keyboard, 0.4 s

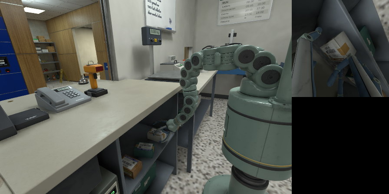R 75 634 936, -57 73 37, -53 1 -85, 129, tips 0 -101 190, -38 12 116, 33 45 191, -32 45 191, -95 -31 192. Camera 1167, -2 32 95, 100 6 0

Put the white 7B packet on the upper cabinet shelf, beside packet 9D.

> d56 r40 s36 k3 l4 x1
